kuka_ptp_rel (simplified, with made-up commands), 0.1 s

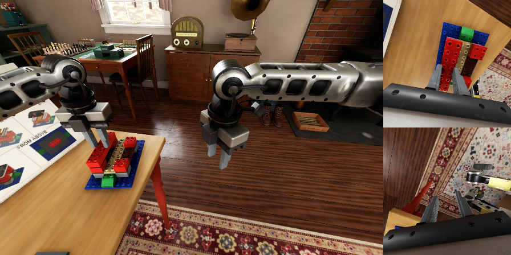R joints 96 49 -92 120 -85 90 -33, 369 -165 89, 0 0 -100, -97 -25 0, 38. L joints 86 28 -80 79 -95 98 36, 519 139 86, 0 0 -100, -24 -97 0, 25. Torso joints 299. Base. Camera 123 -24 405, 76 -22 -62, -28 -96 0

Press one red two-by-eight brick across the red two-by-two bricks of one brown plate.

L: PTP_REL {A1 -0.03, A2 0.34, A3 0.03, A4 0.31, A5 0.03, A6 0.01, A7 -0.04}
L: GRIP(15.4)
